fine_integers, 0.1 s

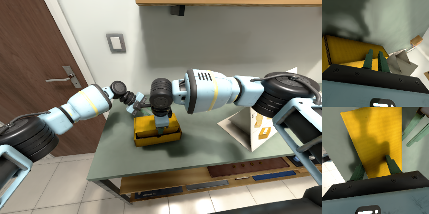R 502 -39 92, 19 2 -98, 98 5 19, 57. L 613 -6 65, -11 -71 -70, 51 -64 58, 16. Base. Head -7 42. Camera 193 -10 485, 74 -9 -67, -12 -99 0
50237,-3935,9230,20697,21841,2242,5736,61340,-553,6457,23044,5747,-3865,1575,0,0,0,-1196,7341

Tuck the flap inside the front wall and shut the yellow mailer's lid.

50228,-3963,8969,20809,21893,2122,5591,61293,-600,6422,23042,5748,-3912,1588,6,2,1,-1200,7340
